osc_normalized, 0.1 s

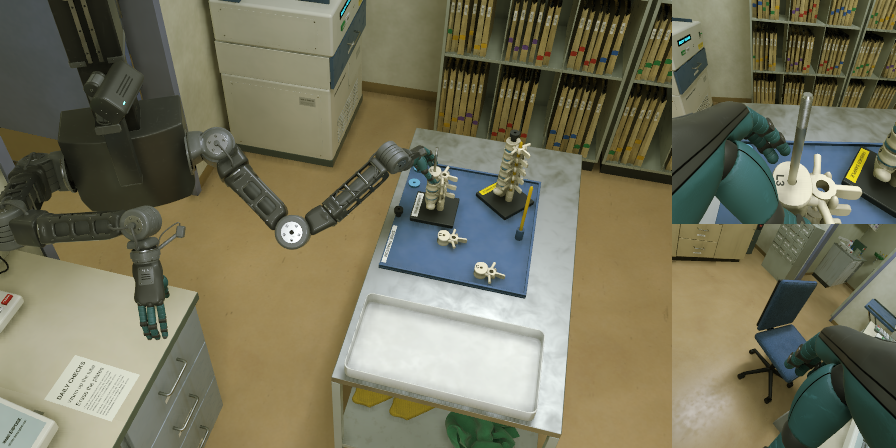R 592 72 326, 3 2 -100, 99 -12 3, 96, tips 15 -12 123, 21 106 124, 4 106 125, -13 107 122. L 112 883 177, 16 59 -79, 96 -27 -1, 66, tips 15 -6 124, 24 -87 126, 6 -87 125, -10 -40 64. Base. Camera 1598 290 1604, -68 13 -72, 21 98 -2

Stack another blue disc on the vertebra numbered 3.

[0.000, 0.000, 0.000, 0.000, 0.000, 0.000, -1.00, 0.000, 0.000, 0.000, 0.000, 0.000, 0.000, 0.000, 0.000, 0.000, 0.000, 0.000, 0.000, -0.009, -0.044, 0.032, 0.000, 0.000, 0.000, -0.35, 0.000, 0.000, 0.000, 0.000, 0.000, 0.000, 0.000, 0.000, 0.000, 0.000, 0.000, 0.000, 0.000, 0.000, 0.000]
